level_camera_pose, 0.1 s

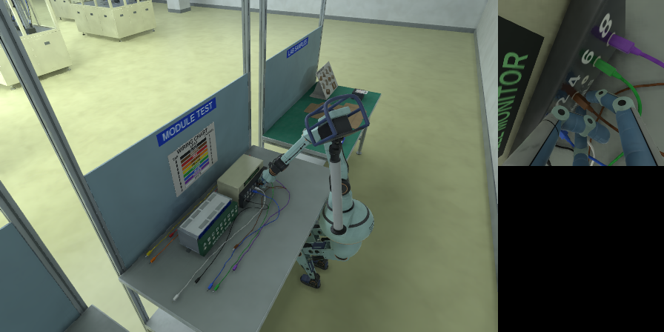R 64 1286 1481, -46 84 27, 73 54 -42, 27, tips 0 28 102, 15 9 147, -16 9 147. Base. Camera 1350, -1 61 79, 100 1 0
R516822620454584527573554458027t500500500i500500500m500500500 B500500500

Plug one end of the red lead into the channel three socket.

R516820620454584527573554458026
